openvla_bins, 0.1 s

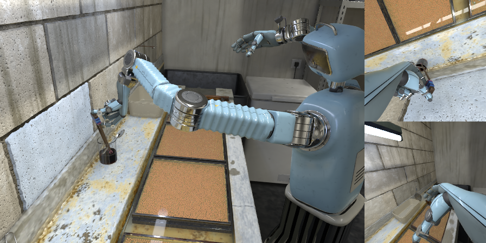R 258 -310 1179, -75 65 12, -27 -46 85, 108, tips 16 23 126, 25 155 127, 7 155 127, -11 156 122, -28 156 103. L -302 -17 973, -96 26 -13, -14 -78 -61, 11, tips 17 -64 127, 17 -115 127, 7 -69 80, -9 -65 58, -22 -63 51. Camera 612, 4 -91 -42

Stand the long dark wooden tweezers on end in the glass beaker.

128 128 128 128 128 128 255 128 128 128 128 128 128 128 128 128 128 128 128 128 128 128 129 132 132 128 128 128 1 128 128 128 128 128 128 128 128 128 128 128 128 128 128 128
